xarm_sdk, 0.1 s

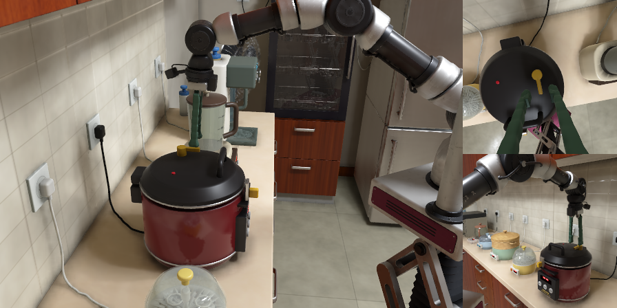R 430 562 300, 5 5 -100, 84 -54 1, 40. Camera -568 985 760, 80 -42 -43, -46 -89 2
arm.set_servo_cartesian([429.6, 562.1, 299.6, 179.3, -4.0, 57.6])
arm.set_gripper_position(350)

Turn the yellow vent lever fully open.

arm.set_servo_cartesian([430.3, 563.1, 276.1, 179.2, -4.4, 57.6])
arm.set_gripper_position(0)
